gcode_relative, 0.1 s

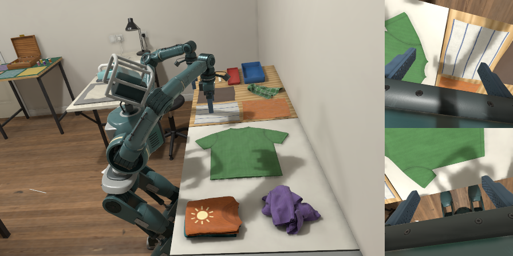R 416 12 319, 0 0 -100, 0 -100 0, 110. L 307 374 281, 1 -1 -100, 0 100 -1, 110. Base. Camera 519 -1228 950, -14 85 -51, 99 8 -14

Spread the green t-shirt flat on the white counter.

T2 G91 G1 X-1.6 Y3.5 Z-4.1 A-1.2 B0.0 C0.0 S110.0
